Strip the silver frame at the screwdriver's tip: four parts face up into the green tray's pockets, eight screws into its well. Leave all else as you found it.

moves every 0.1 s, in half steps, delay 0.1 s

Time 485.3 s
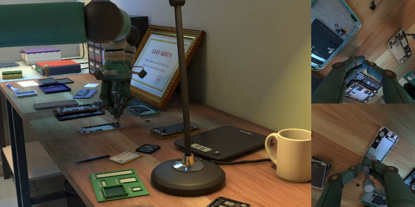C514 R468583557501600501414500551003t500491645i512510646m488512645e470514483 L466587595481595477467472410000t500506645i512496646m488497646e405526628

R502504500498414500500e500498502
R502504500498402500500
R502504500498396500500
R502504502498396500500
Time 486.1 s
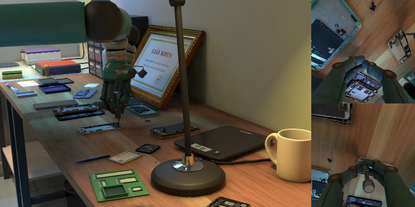C514 R469583558500600500443500418003t500491645i512510646m488512645e470514484 L466587595481595477467472410000t500506645i512496646m488497646e405526628

R500504500500438498500
R500504500500476500500
hold
hold
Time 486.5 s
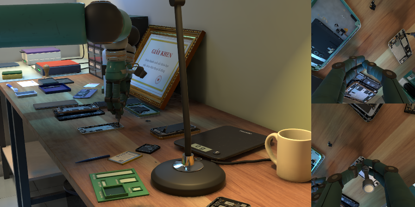C514 R469583558500600500468500405003t500491645i512510646m488512645e470514484 L466587595481595477466472410000t500506645i512496646m488497646e405526628

hold
hold
hold
hold
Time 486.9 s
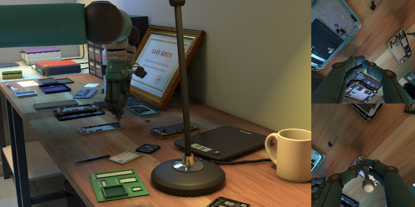C514 R469583558500600500468500405003t500491645i512510646m488512645e470514484 L466587595481595477466472410000t500506645i512496646m488497646e405526628

R500504500
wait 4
R500500500
R500496500
R500488500e500486500
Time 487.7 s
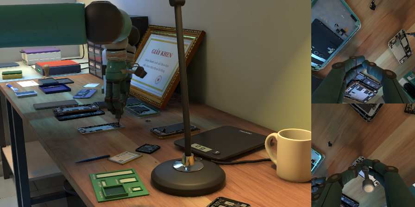C514 R469583558500600500468500405003t500491645i512510646m488512645e470514484 L466587595481595477467472410000t500506645i512496646m488497646e405526628

R500480500500508500500t500516492i500492497m500483493
R500486498500544500500t500514493i500493497m500484493
R500494498500580500500
R499500496500600500500
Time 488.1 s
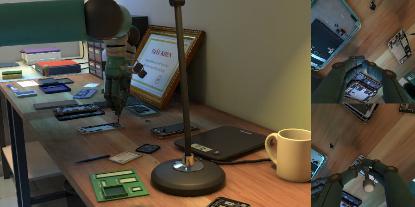C514 R469580558500600500449500414004t500490645i512510646m488513646e470512483 L466587595481595477466472410000t500506645i512496646m488497646e405526628

R499500496500604500500t500517491i500491496m500483492e500494498
R499500496500604500500t500519490i500489495m500481491
R498500498500602500500t500521489i500487495m500479491
R496502499500604500500m500479490
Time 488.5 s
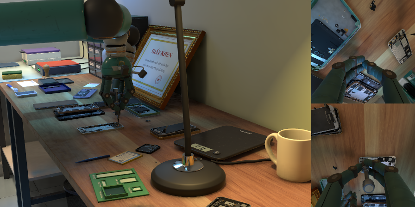C514 R469580557500600500404500473004t500490645i512510646m488513646e470512483 L466587595481595477467472410000t500506645i512496646m488497646e405526628

R496500499500604500500e500496500
R496500499500604500500
R498500500500604500500
R498500500500604500500e500496500
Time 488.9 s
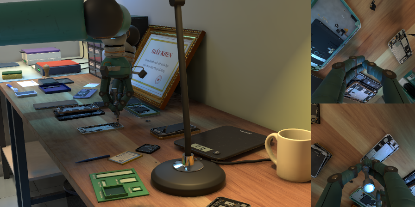C514 R468580557500600500408500539003t500490645i512509646m488512646e470511483 L466587595481595477467472410000t500506645i512496646m488497646e405526628

R498500500500602500500
R496500503502604500500
R496500503502604500500
R496500503500604500500e499494506
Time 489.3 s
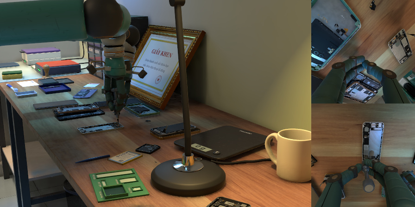C514 R468580557500600500469500595003t500490645i512509646m488512646e470512483 L466587595481595477466472410000t500506645i512496646m488497646e405526628

R498500502500604500500
R499498504500604500500
R500500502500602500500
R501500504500604500500e500496502
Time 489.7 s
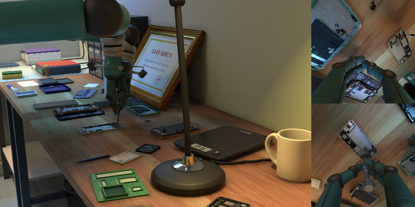C514 R467580558500600500543500590003t500490645i512509646m488512646e470511484 L466587595481595477467472410000t500506645i512496646m488497646e405526628

R501500504502604500500
R501498504502604500500
R502498502500596500500e500496500
R502502500500562500500
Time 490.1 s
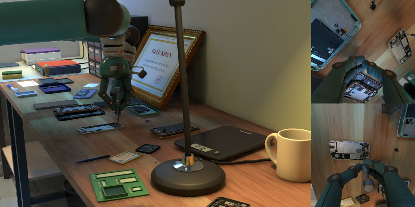C514 R468580558500600500594500535003t500490645i512509646m488512646e470511485 L466587595481595477466472410000t500506645i512496646m488497646e405526629

hold
Rt500519490i500490495m500481491
Rt500514493i500493497m500484493
hold
hold
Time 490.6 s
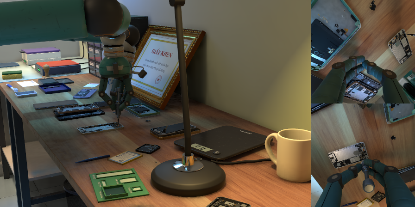C514 R468580558500600500598500518004t500490645i512510646m488512646e470510484 L466587595481595477467472410000t500506645i512496646m488497646e405526629

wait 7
R502498502500544500500
R502498502500588500500
R502500502500604500500t500516493i500492497e499492504
R504500499500604500500t500518491i500490496m500482492
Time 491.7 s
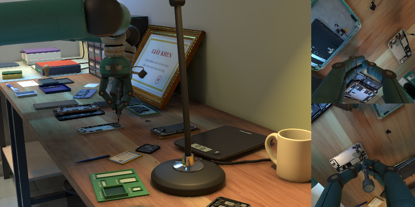C514 R468580559500600500597500477004t500490645i512510646m488512646e470510485 L466587595481595477467472410000t500506645i512496646m488497646e405526629

R504500499500606500500t500520490i500488495m500480491
R502502498500600500500t500521488i500487494m500479490
R502506500500562500500
R502510498500524500500
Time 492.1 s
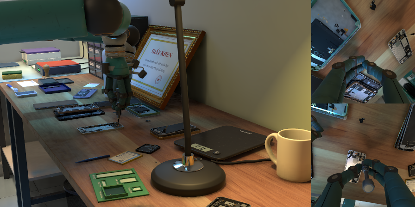C514 R469580558500600500558500419003t500490645i512510646m488512646e470510485 L466587595481595477467472410000t500506645i512496646m488497646e405526628

R500512498t500518490i500490495m500481491
R500510500t500514493i500493497m500484493
hold
R500504500
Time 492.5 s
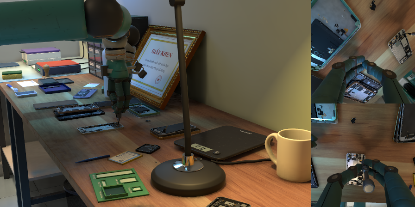C514 R469582558500600500554500416004t500490645i512510646m488512646e470511485 L466587595481595477466472410000t500506645i512496646m488497646e405526628

R500504500
R500504500
Rt500516493i500492497
Rt500518491i500490496m500482492
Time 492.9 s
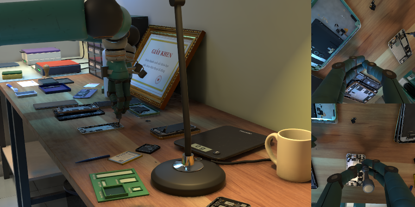C514 R469583558500600500554500416004t500490645i512510646m488512646e470512485 L466587595481595477466472410000t500506645i512496646m488497646e405526628

Rt500520490i500488495m500480491
Rt500521489m500479490
hold
hold
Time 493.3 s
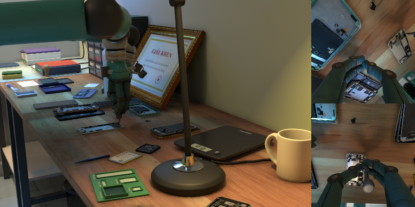C514 R469583558500600500554500416003t500490645i512510646m488512646e470512485 L466587595481595477466472410000t500506645i512496646m488497646e405526628

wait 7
R500500500
R500498500
R500498500
Rt500515493i500492497m500483493
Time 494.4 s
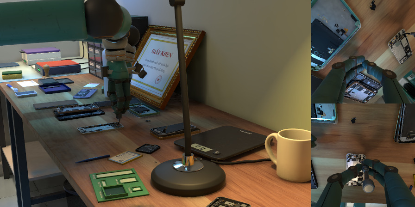C514 R469583558500600499554500416003t500490645i512510646m488512646e470512485 L466587595481595477467472410000t500506645i512496646m488497646e405526628

R500500500t500514493i500493497m500484493
R500502500
R500504500
R500504500
hold
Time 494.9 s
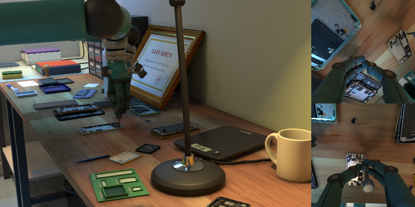C514 R469583558500600500554500416004t500490645i512510646m488512646e470512485 L466587595481595477466472410000t500506645i512496646m488497646e405526628

Rt500517492i500491496m500483492
Rt500519490i500489495m500481491
Rt500521489i500487495m500479490
Ri500488495
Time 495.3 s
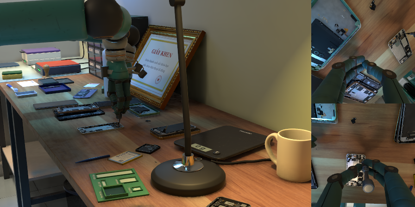C514 R469583558500600500554500416004t500490645i512510646m488512645e470512485 L466587595481595477467472410000t500506645i512496646m488497646e405526628

hold
hold
hold
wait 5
R500500500
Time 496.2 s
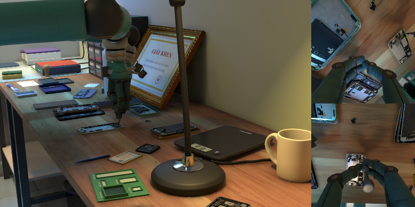C514 R469583558500600500554500416003t500490645i512509646m488512645e470512485 L466587595481595477466472410000t500506645i512496646m488497646e405526628

R500498500
Rt500519491i500490496m500481492
R498498500t500514493i500493497m500484493
R498500500
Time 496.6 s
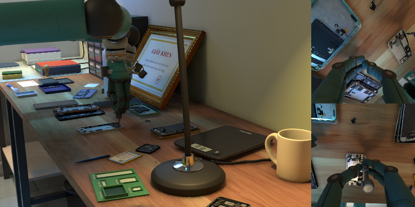C514 R469583558500600499554500416004t500490645i512510646m488512646e470512485 L466587595481595477467472410000t500506645i512496646m488497646e405526628

R500502500
R500504500
R500504500
hold
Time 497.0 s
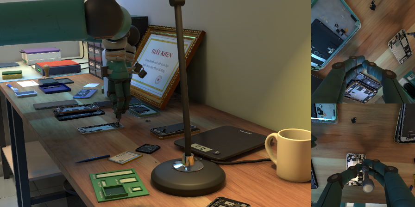C514 R469583558500600500554500416004t500490645i512510646m488512646e470512485 L466587595481595477466472410000t500506645i512496646m488497646e405526628

Rt500517491i500491496m500483492
Rt500519490i500489495m500481491
Rt500521489i500488495m500479490
hold
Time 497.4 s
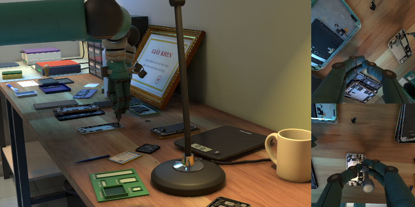C514 R469583558500600500554500416004t500490645i512510646m488512645e470512485 L466587595481595477467472410000t500506645i512496646m488497646e405526628

hold
hold
hold
hold
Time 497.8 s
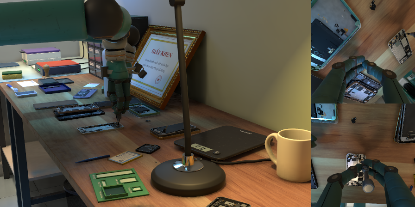C514 R469583558500600500554500416003t500490645i512509646m488512645e470512485 L466587595481595477467472410000t500506645i512496646m488497646e405526628

hold
hold
hold
hold
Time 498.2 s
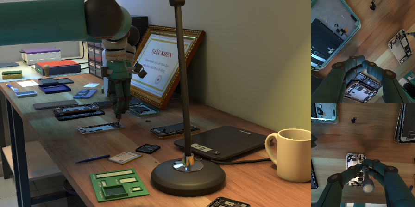C514 R469583558500600500554500416003t500490645i512509646m488512645e470512485 L466587595481595477466472410000t500506645i512496646m488497646e405526628

R498504500500468500500e500496500
R498504500500436500500
R498504498500412500500
R496504499500398500500e500502500
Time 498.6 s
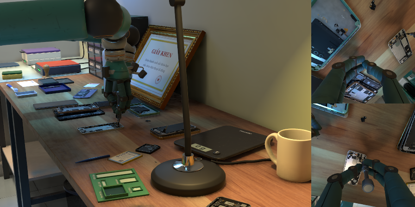C514 R468583558500600500582500443003t500490645i512509646m488512645e470512485 L466587595481595477466472410000t500506645i512496646m488497646e405526629

R496504499500390500500
R496504499498390500500
R498504498498390500500e500502500
R498506498500390500500
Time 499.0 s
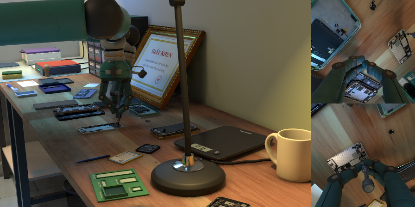C514 R468583558500600500600500509003t500490645i512509646m488512645e470512485 L466587595481595477467472410000t500506645i512496646m488497646e405526628

R497504496500390500500
R497504494498390500500e500498498
R499504496498390500500
R501504496498390502500
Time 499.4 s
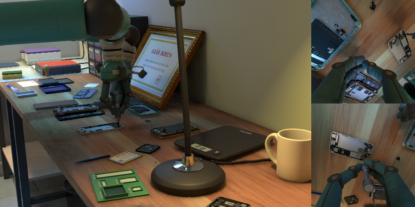C514 R467583558501600500554500584003t500490645i512509646m488512645e470511484 L466587595481595477466472410000t500506645i512496646m488497646e405526628

R501504496498392502500
R501504496500398500500e501502494
R502504498500434500500
R500504498
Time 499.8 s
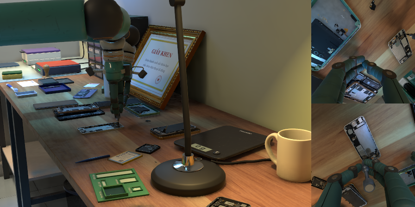C514 R468583557500600500490500599003t500490645i512509646m488512645e470512484 L466588595481595477466472410000t500506645i512496646m488497646e405526628

hold
hold
hold
hold
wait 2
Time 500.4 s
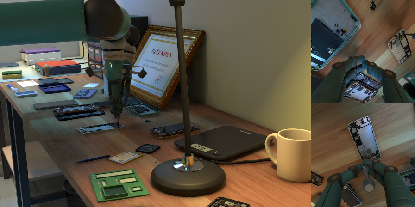C514 R467583557500600500488500599003t500490645i512509646m488512645e470512484 L466587595481595477467472410000t500506645i512496646m488497646e405526629

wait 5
R500504500500468500500
R502504498500436500500
R502504498500412500500e500498498
R502506498498398500500
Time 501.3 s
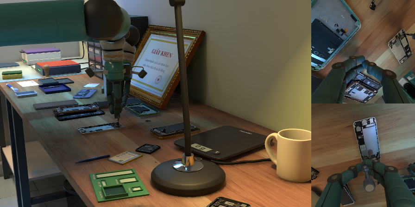C514 R468583557500600500459500591003t500490645i512509646m488512645e470512483 L466587595481595477466472410000t500506645i512496646m488497646e405526628

R502504498498390500500
R502504498498390500500
R504504499498390500500e500500500
R504504501498390500500
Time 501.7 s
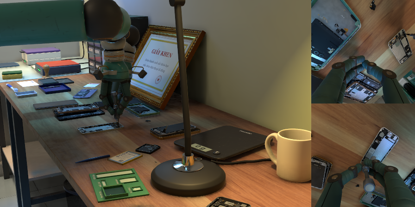C514 R468583557501600500406501535003t500490645i512510646m488512645e470512483 L466587595481595477467472410000t500506645i512496646m488497646e405526628

R502504502500390502500
R502506502500390502500e500502502
R502504502498390500500
R501504504498390498500
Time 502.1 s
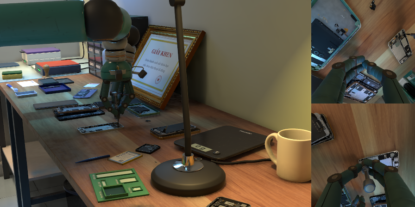C514 R469583557500600500410500457003t500490645i512509646m488512645e470512483 L466587595481595477466472410000t500506645i512496646m488497646e405526628

R501506504500388500500
R500506502500396500500e500500500
R500504500500434500500
hold
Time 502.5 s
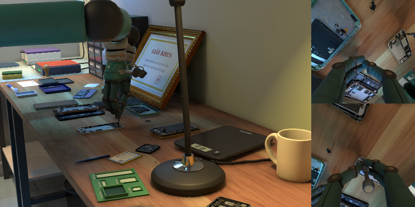C514 R469583558500600500464500407003t500490645i512509646m488512645e470512484 L466587595481595477466472410000t500506645i512496646m488497646e405526629

R500506500498496500500
hold
hold
hold
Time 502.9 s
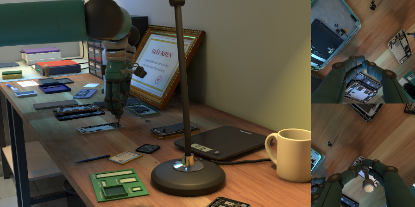C514 R469583558500600500469500405003t500490645i512509646m488512645e470512484 L466587595481595477466472410000t500506645i512496646m488497646e405526629

hold
hold
hold
hold
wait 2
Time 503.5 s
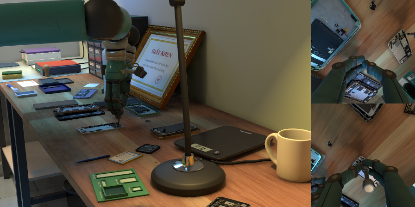C514 R469583558500600500469500405003t500490645i512509646m488512645e470512484 L466587595481595477466472410000t500506645i512496646m488497646e405526629

hold
hold
R500500498
R500496498
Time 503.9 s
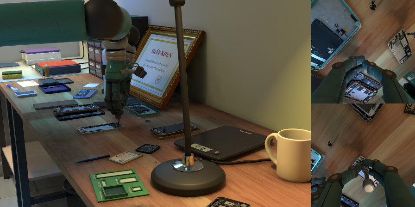C514 R469583558500600500469500405003t500490645i512509646m488512645e470512484 L466587595481595477467472410000t500506645i512496646m488497646e405526629

R500488500t500519491i500490496m500481492
R500482500500508500500t500514493i500493497m500484493
R500486498500542500500
R501494496502580500500
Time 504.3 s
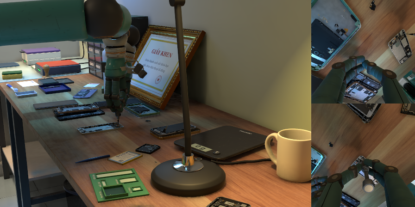C514 R469580558500600499457500410004t500490645i512510646m488512646e470511484 L466587595481595477466472410000t500506645i512496646m488497646e405526629

R499500496502600500500e500494498
R498500498500602500500t500517491i500491496m500483492
R498498498500602500500t500519490i500489495m500481491
R498500498500604500500t500521489i500488495m500479490
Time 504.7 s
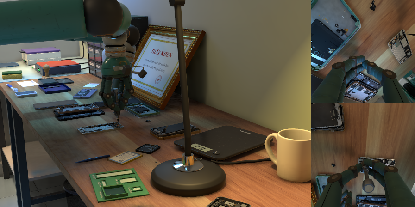C514 R469580557500600500411500454004t500490645i512510646m488512646e470510483 L466587595481595477467472410000t500506645i512496646m488497646e405526628

R497502496500604500500e500496498
R498500498500604500500
R498498500502604500500
R498500500502604500500e500496500
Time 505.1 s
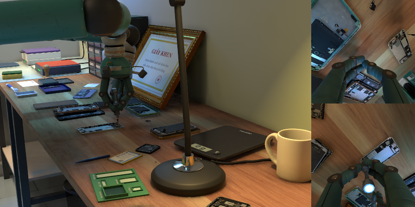C514 R468580557500600500407500538003t500490645i512510646m488512646e470510483 L466587595481595477467472410000t500506645i512496646m488497646e405526628

R498502498500604500500
R496500501500604500500
R496500503500604500500
R496500503502602500500e500496500
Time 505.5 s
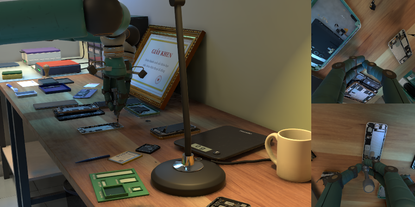C514 R468580557500600499459501591003t500490645i512510646m488512646e470510483 L466587595481595477466472410000t500506645i512496646m488497646e405526628

R498500502502602500500
R498498502500596500500
R498500502500562500500
hold
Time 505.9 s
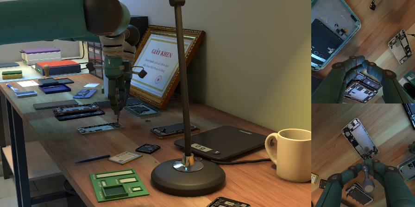C514 R467580557500600500521500598003t500490645i512510646m488512646e470510484 L466587595481595477466472410000t500506645i512496646m488497646e405526629

R500500500500504500500t500518491i500490496m500481491
Rt500514493i500493497m500484493
hold
hold
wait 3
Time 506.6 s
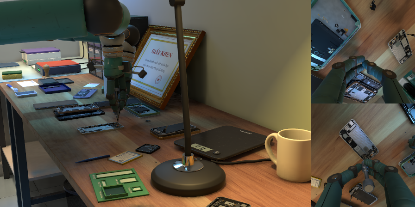C514 R467580557500600500523500597004t500490645i512510646m488512646e470510484 L466587595481595477466472410000t500506645i512496646m488497646e405526629

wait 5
R500500502500544500500e499492504
R500500502502586500500
R501500504502602500500t500516493i500492497m500483493
R500502502500604502500t500518491i500490496m500482491e500500502
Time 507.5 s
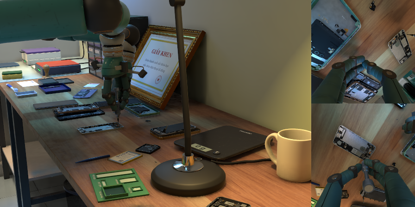C514 R467580558500600500559500581004t500490645i512510646m488512646e470509484 L466587595481595477467472410000t500506645i512496646m488497646e405526628

R501498504500604500500t500520489i500488495m500480490
R502498502500606500500t500521489m500479490
R502498502502606500500e499490504
R504500501500606500500
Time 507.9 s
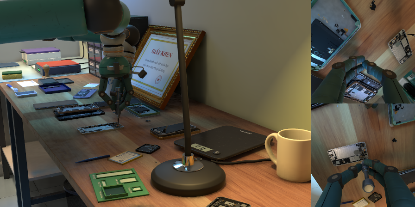C514 R468580558500600500599500516003t500490645i512510646m488512645e470509485 L466587595481595477466472410000t500506645i512496646m488497646e405526629

R504500501500604500500
R502502500500604500500
R504500499502606500500
R504500499502598500500e500494498
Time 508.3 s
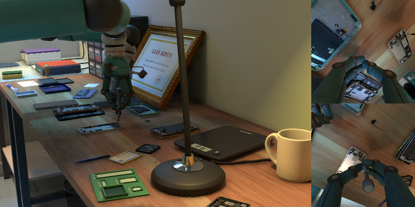C514 R469580558500600500576500435003t500490645i512510646m488512645e470508485 L466587595481595477467472410000t500506645i512496646m488497646e405526628

R502506500500562500500
R500510500
R498512500t500518490i500490495m500481491
R500510500t500514493i500493497m500484493
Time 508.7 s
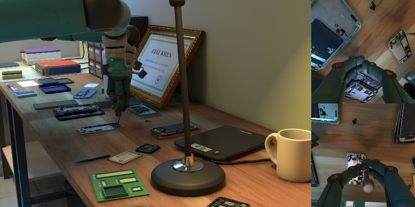C514 R469582558500600500555500417004t500490645i512510646m488512645e470508485 L466587595481595477467472410000t500506645i512496646m488497646e405526628

R500508500500500500500
hold
R500504500
hold
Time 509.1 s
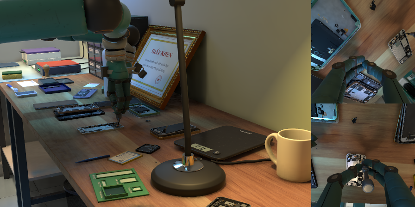C514 R469583558500600500555500417004t500490645i512510646m488512646e470509485 L466587595481595477466472410000t500506645i512496646m488497646e405526628

R500504498
Rt500517491i500491496m500483492
Rt500519490i500490496m500481491
Rt500521489i500488495m500479490
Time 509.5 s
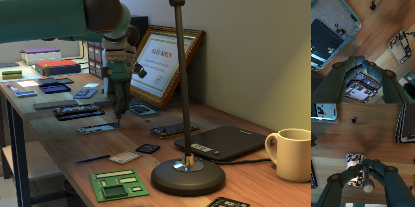C514 R469583558500600500555500417003t500490645i512509646m488512645e470509485 L466587595481595477466472410000t500506645i512496646m488497646e405526628

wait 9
R500498500
R500494500
R500494500t500518491i500490496m500481491
Rt500514493i500493497m500484493
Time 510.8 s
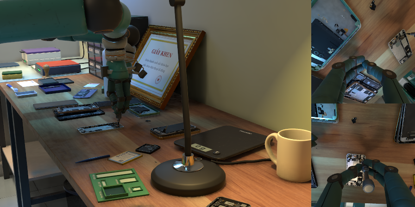C514 R469582558500600500555500417003t500490645i512509646m488512645e470509485 L466587595481595477467472410000t500506645i512496646m488497646e405526628

R498498500
R498500500
hold
R498504498
hold
R500504500
